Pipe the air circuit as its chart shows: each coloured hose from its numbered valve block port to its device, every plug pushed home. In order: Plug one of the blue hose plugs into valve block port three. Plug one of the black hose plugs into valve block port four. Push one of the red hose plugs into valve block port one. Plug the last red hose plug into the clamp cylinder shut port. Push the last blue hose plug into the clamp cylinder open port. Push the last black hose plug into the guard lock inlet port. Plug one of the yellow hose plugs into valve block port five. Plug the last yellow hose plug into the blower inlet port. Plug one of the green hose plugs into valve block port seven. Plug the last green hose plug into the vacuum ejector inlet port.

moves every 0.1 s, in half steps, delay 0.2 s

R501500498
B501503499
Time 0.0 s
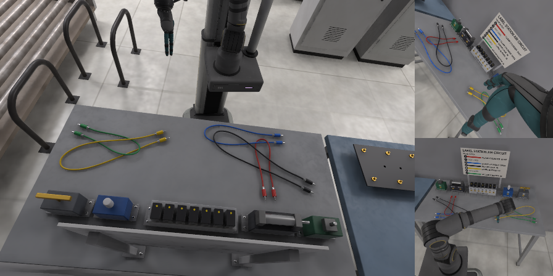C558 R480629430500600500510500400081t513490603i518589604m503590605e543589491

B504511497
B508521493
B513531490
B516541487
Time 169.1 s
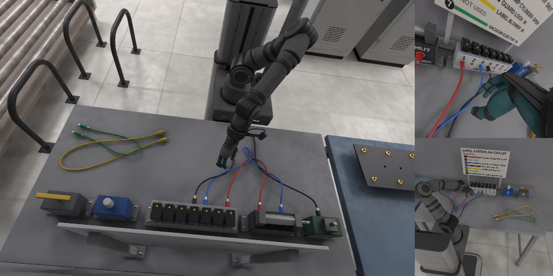C558 R536678336519598494434508426030t513518604i520561605m505561605e584597417

R397502543498452504500e346464534
R405500540498456504500e397484512
R407498539498456504500e444500484
R403496539498454506500e473512451
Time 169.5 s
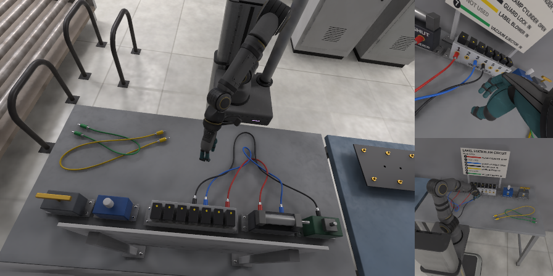C558 R519679344518598499455507411030t513518604i520561605m505561605e560589422

R398500541497452503500e479522423
R390502542495450502500e469532406
R390508544495450502500e451540401
R389512546495450502500e430550405
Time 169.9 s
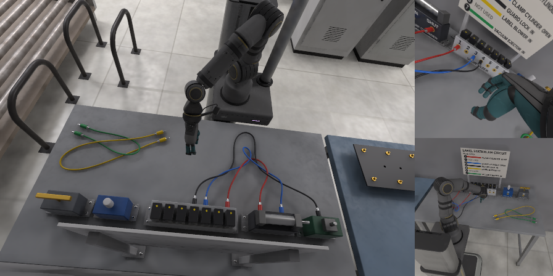C558 R504678350516599502479505402030t513518604i520561605m505561605e556592412

R389518546495450502500
R388522548495448502500
R390524549496448500500
R390524549496450500500
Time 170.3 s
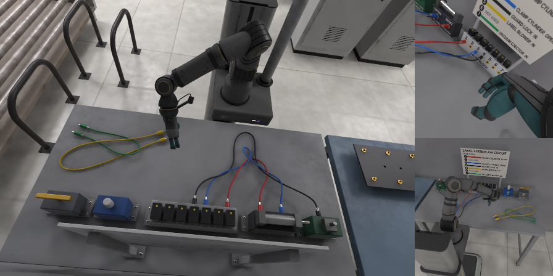C558 R487680357514599504506503400030t513518604i520561605m505561605e544600398

R400530546496454500500
R414538539496460500500
R437542530497470501500
R462538518
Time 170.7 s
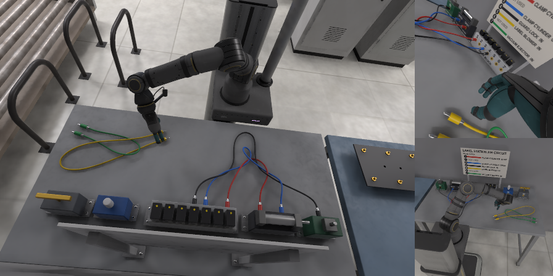C558 R471685364513599505532501405030t513518604i520561605m505561605e526611394

R481528509
R492518503
R497510501500498500500
hold
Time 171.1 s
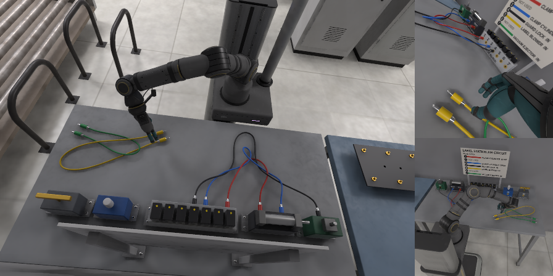C558 R466690366512599505539500408030t513518604i520561605m505561605e520617394

hold
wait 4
R503500499
hold
hold
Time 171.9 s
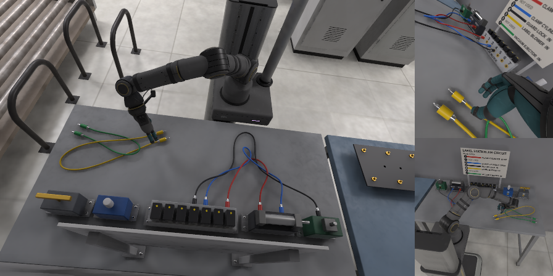C558 R466690366512599505540500408030t513518604i520561605m505561605e520617394

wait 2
R506504501t500504500i500496500m501496500e507500494
R514510504499500502500t501507499m500498500e512498492
R529524508t500502500i500498500m500499500
R539534510t500504499i500497499m500498499
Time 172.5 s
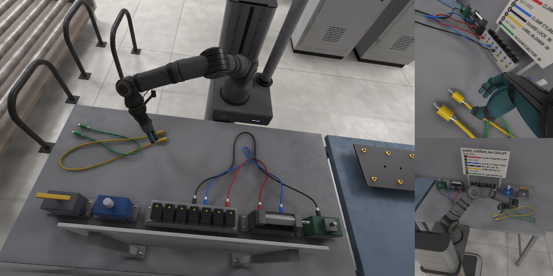C558 R466691366512599505540500408026t513520604i520559605m505559605e521617393

R540542513499500502500t501512497i499493498m500493498
R535544511499500502500t500501500i500499500m500500501
R523542508t500505499i500497500m500498500
R512538503t499493502i500504501m500502501
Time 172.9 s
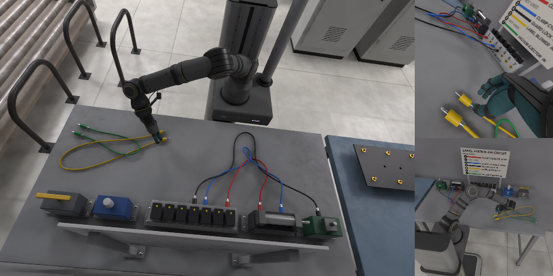C558 R472696368511599505540500408013t514528603i520553604m505555604e524616392

R506530501
R502522501
Ri500501500
R500506500
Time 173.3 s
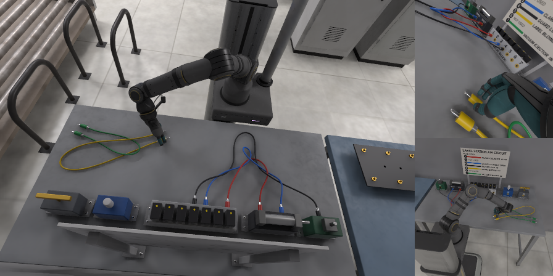C558 R474702369511599504540500408020t513524604i520556605m505556605e523617391

hold
hold
hold
Rt500504500i500498500m500498500
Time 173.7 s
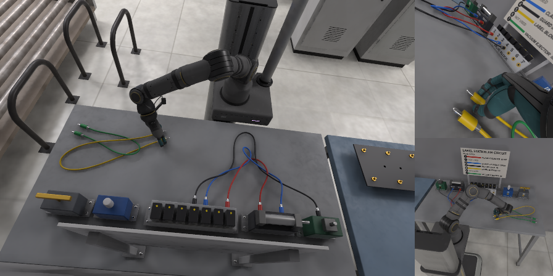C558 R474703369511599505540500408022t512522605i520557605m505556605e523617391

Rt500506500i500496500m500496500
Rt500506500m500496500
Rt500505500i500496500m500496500
Rt500500499i500496500m500501500
Rt500504499i500499500m500499500
Rt501512496i499496498m500495498
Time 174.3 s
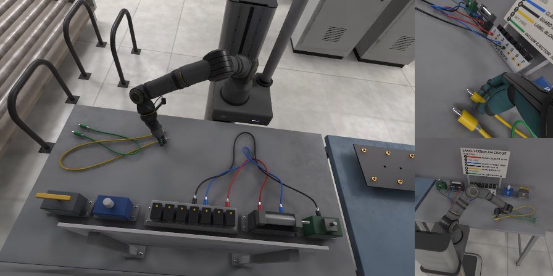C558 R474703369511599504540500408014t513527605i520553605m505553605e523617391

Rt502520493i499493497m500492497
Rt502521492i499491497m499490496
Rt502519493
hold
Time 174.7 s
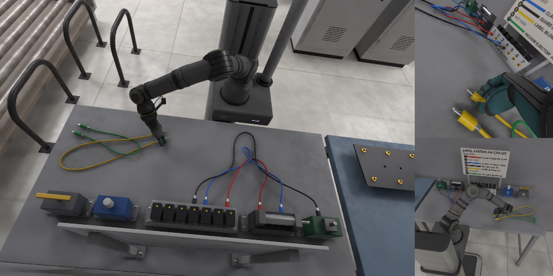C558 R474703369511599505540500408011t513529604i520552605m506553605e523617391

hold
hold
R501494498
R501486498
R502472494500504500500
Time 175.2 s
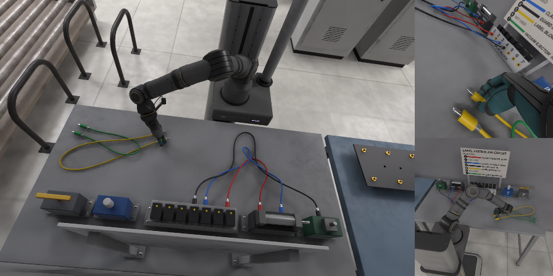C558 R474703369511599505540500408011t513529604i520552605m505552605e523617391

R507464490500510500500
R514466478500520500500
R519476465500532500500
R526486455500542500500e548472495
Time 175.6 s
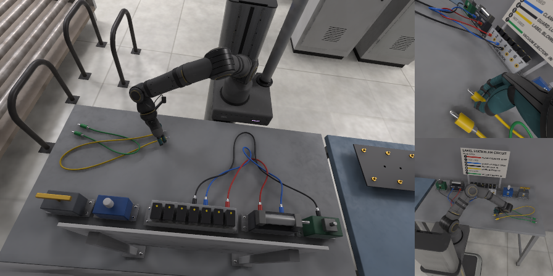C558 R475699368511599504537500407011t513529604i520552605m505552605e526614392

R531492448501546498500
R532494446501550498500
R533496444500550500500
R533496444500550500500
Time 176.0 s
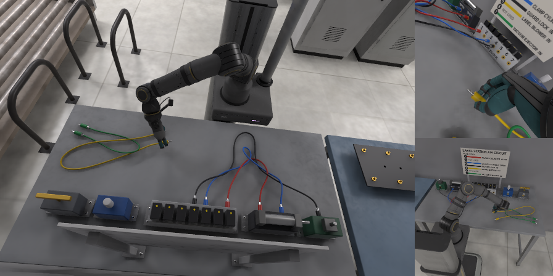C558 R478697361512599502516500401011t513529604i520552605m505553605e533610391

R533498444500550500500
R532498446498550499500
R530498450498546499500
R524498460498538499500
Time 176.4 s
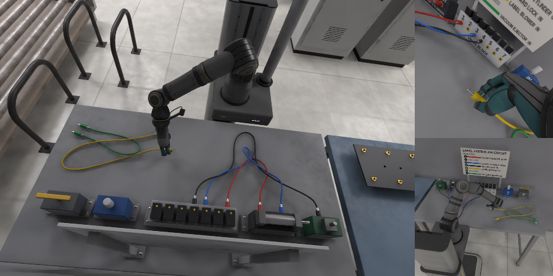C558 R483696352512599499489500401011t513529604i520552605m505553605e542606392

R517498470500528500500
R510498482
Ri498490497
hold
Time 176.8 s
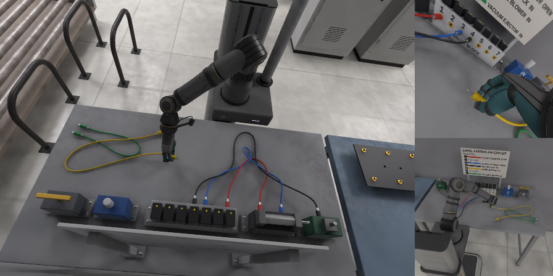C558 R487696346512599496469500405011t513529604i520552605m505553605e547603393

hold
hold
R502492496500504500500
R505482493500510500500
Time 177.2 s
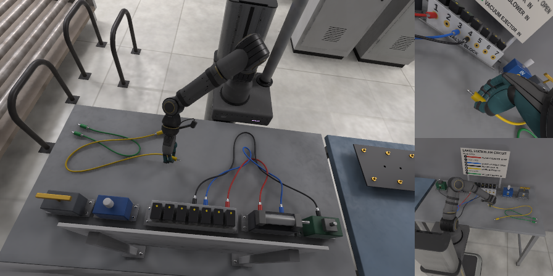C558 R488696345512599496467500406011t512529604i519552605m504552605e547603393

R508464486500522500500e532482518
R513448480500534500500
R516434472500542500500
R518428468500546500500
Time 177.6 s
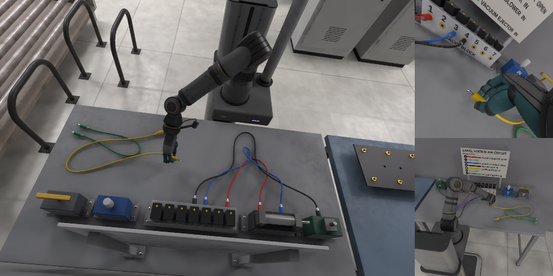C558 R489692343512599495459500409010t512529604i519552605m504552605e551601395

R519432467500548500500
R519442467500550500500
R519460467500550500500
R519474465500550500500
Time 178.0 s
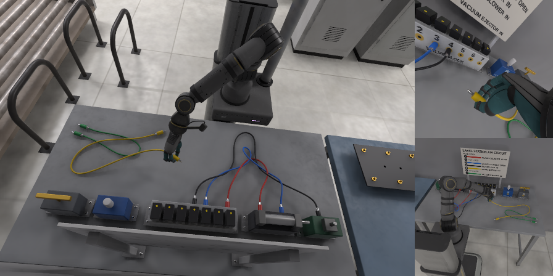C558 R492682339510599492437501422010t512529604i519552605m504552605e560598400

R519486465499550502500
R519492465499550502500
R519496465497550501500
R519498467497552501500e584586447
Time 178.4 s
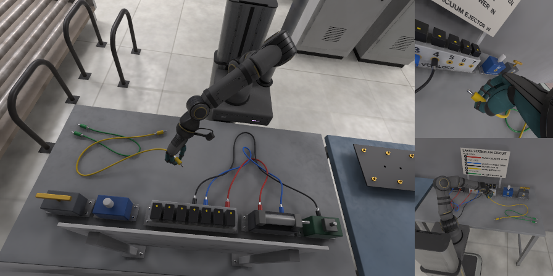C558 R495678333508599490419501442010t512529604i519552605m504552605e572603395

R521502467497552501500
R521506467500552500500
R521516466500550500500
R519526465500550500500
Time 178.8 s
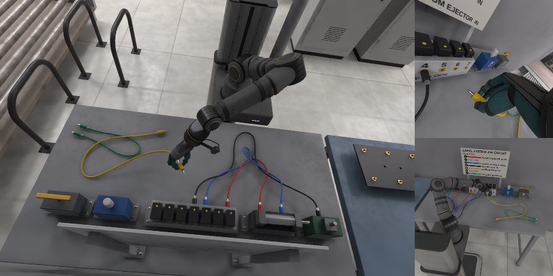C558 R498679328504599488406500466010t512529604i519552605m504553605e584616387

R519536467500550500500
R517544466500548500500
R514550462500542500500
R508550460500532500500
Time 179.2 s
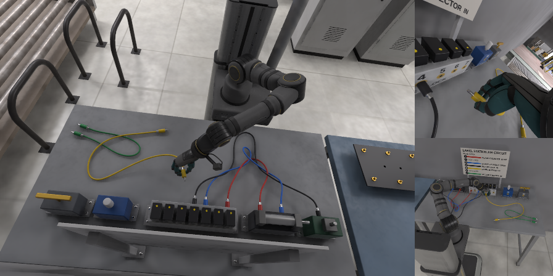C558 R501683323501599487400500492011t512529604i519552605m504553605e588630381

R503542467500520500500
R502532475
R500518485
R500510489
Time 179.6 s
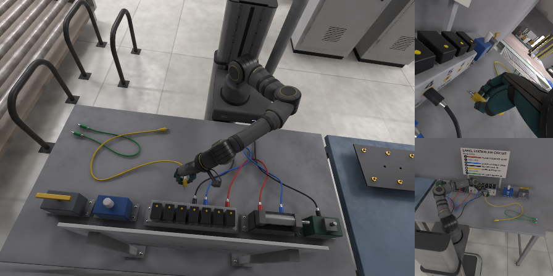C558 R502690317499599487400500506011t512529604i519552605m504553605e586639377

Rt502517493i499490496m500490495
R498504495
hold
R498500499
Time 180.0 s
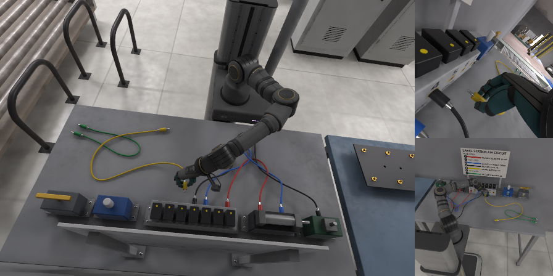C558 R502692316499599487400500507010t512529604i520551605m505552605e586640377

hold
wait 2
R499500502500502500500
R497500501
Rt504519493
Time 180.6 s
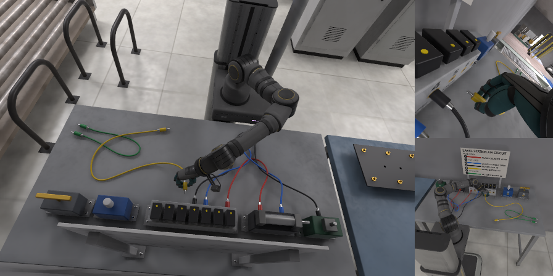C558 R502692316499599487400500507010t511528604i520551605m505552605e586640377

hold
hold
hold
hold
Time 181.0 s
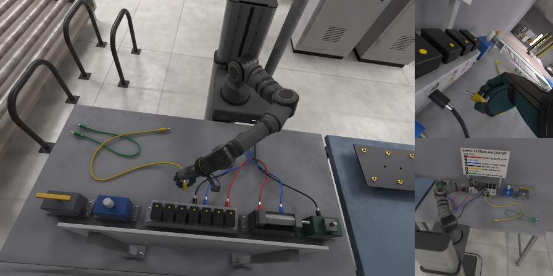C558 R502692316499599487400500508011t512528604i520551605m505552605e585640376

hold
R500500496
R498500488500502500500
R499504478500504500500
R497504466498508499500
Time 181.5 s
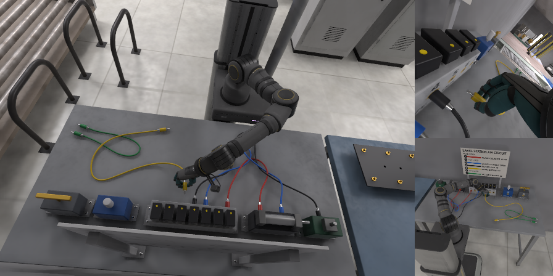C558 R502692315499599487400500508011t512528604i520551605m505552605e585640376

R496506463
R498504464498506499500
R498502469
R498500475
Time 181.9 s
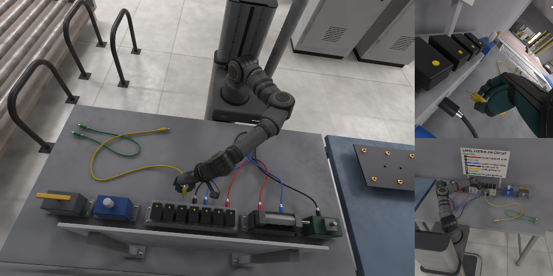C558 R501693310499599487401500511011t512528604i520551605m505552605e581643374

R498500480
R499500482
R497500486
R498500490
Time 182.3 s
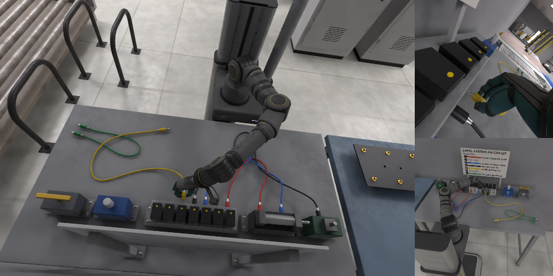C558 R501693306499599486401500512011t512528604i520551605m505552605e578644373

hold
R500498496
R499498497
Re499510497
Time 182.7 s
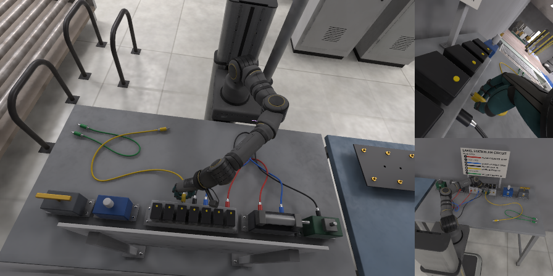C558 R501693305499599486401500512011t512528604i520551605m505552604e577644372

hold
hold
hold
hold
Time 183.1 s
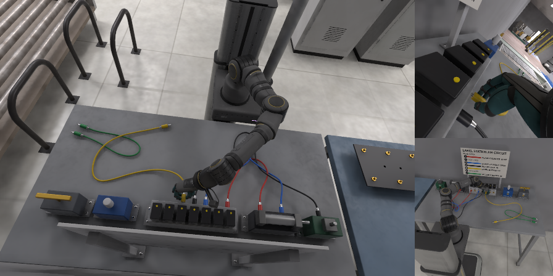C558 R501693305499599486401501512011t512528604i520551605m505552604e577645372

hold
Rt505522491i498489496m500489495
R499498497t505526489i498487495m500487494
R500498496t505527488
R499500493
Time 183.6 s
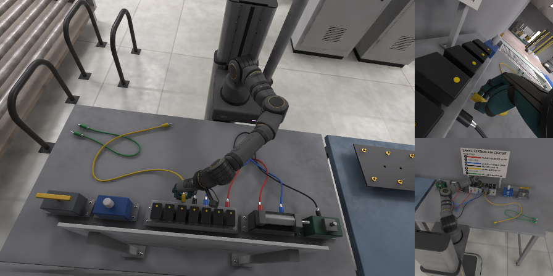C558 R501693305499599486401500512010t512529604i520551605m506552604e577645372

R499500491
R498500488
R499500487
R502500486
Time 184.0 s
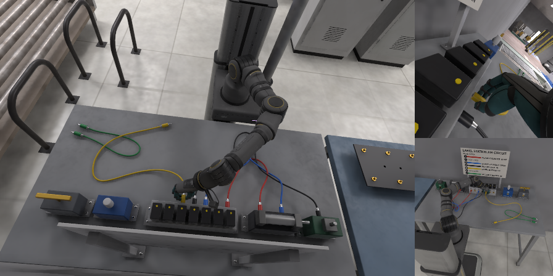C558 R501693304499599486401500512010t512529604i520551605m506552605e576646372

R505500483499500502500
R506502481
R508502482t507527488i497486494
R509502484
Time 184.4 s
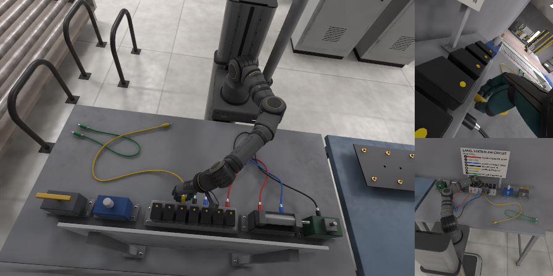C558 R501693303498599486401500513010t511529604i520551605m506552605e575646371

R506500485
R503500488
R501500487
R499500487
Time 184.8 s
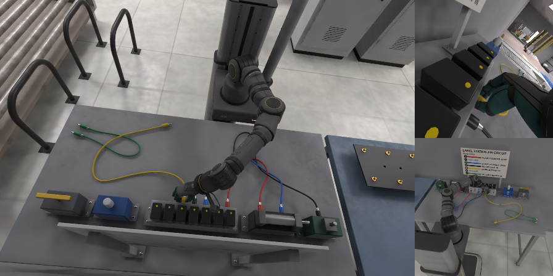C558 R501693302498599486401500513010t511530604i518552605m506552605e575647371

R499502487t507525488m498486493
R502502486
hold
hold
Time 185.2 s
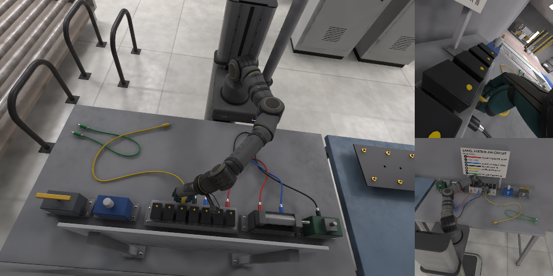C558 R501693301498599486401500513010t510530604i517552605m504552605e574647371

Rt510526488
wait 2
R502500494
R501500498
R500500504
R499500506
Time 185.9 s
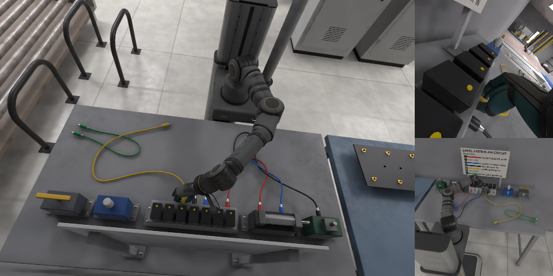C558 R501693301498599486401500512010t510530604i517552605m504552605e574647371

R499500506
hold
hold
hold
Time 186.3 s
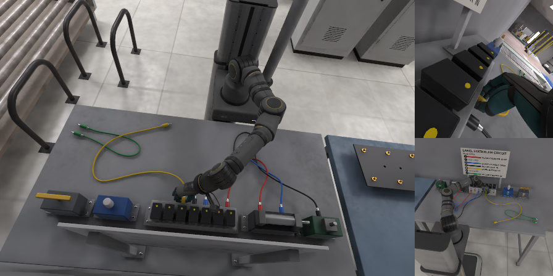C558 R501693302498599486401500512010t512529604i518552605m504552605e575646371

hold
Rt503514496i500493498m500493497
Rt499500500i500499500m500499500
Rt500499500i500501500m500501500
Rt500499500i499502500m500502500
Rt500499500i499502500m500502500
Rt500498500i500503500m500502500
Rt500491500i501507500m500507500
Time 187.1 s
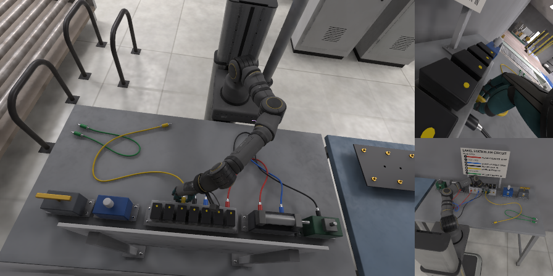C558 R501693302498599486401500512015t512527605i518554605m504554605e575646371

R498498499i502506500m501506500
Rt501494500i502503500m501503500
hold
hold
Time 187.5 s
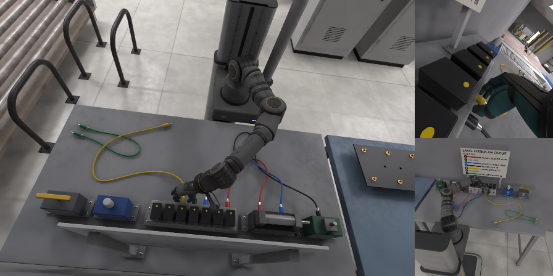C558 R501693302498599486401500512028t512519605i519560605m505560605e575646371

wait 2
R501498503
R500496511
R501490522
R501486533
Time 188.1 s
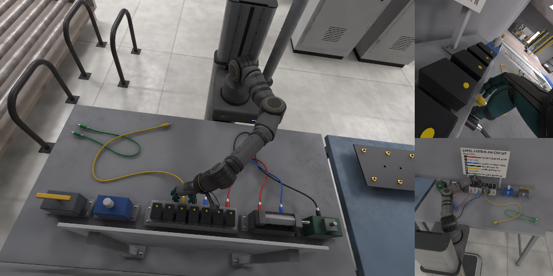C558 R501693303498599486401500512029t513518605i520560605m505560605e576646372

R502484540
R501484538
R501488529
R501492518
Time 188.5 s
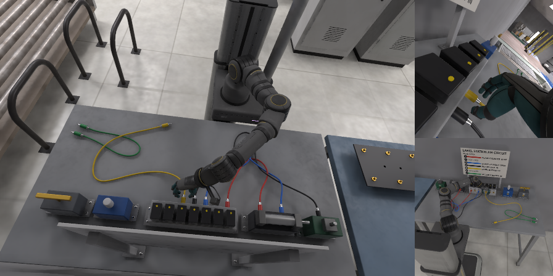C558 R502690308498599486401500512029t513518605i520560605m505560605e580643374

R500496511
hold
R498498506
hold
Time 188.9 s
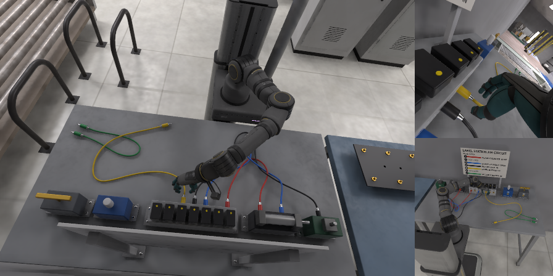C558 R502689310498599486401500512029t513518605i520560605m505560605e582642374

R499498502
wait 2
R499492502
R498482504
R495468511500494500500
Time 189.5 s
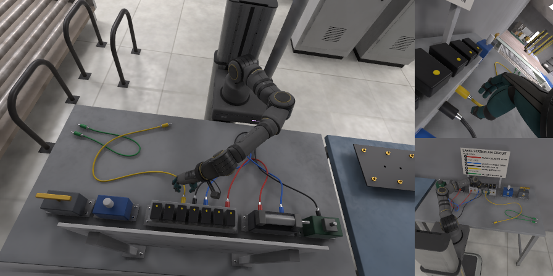C558 R502689311498599486401500512029t513518605i520560605m505560605e582642375

R491460522501486498500
R484460537501474498500
R477468549500464500500e517444527
R470476559500456500500e513432532
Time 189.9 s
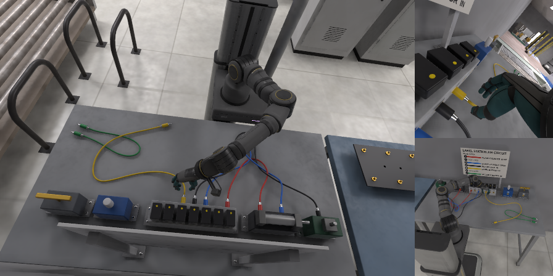C558 R501685312499599486400500508029t513518605i520560605m505560605e583637376

R467482566502450501500
R466484568502448501500
R466488570502446501500
R466488570500446500500
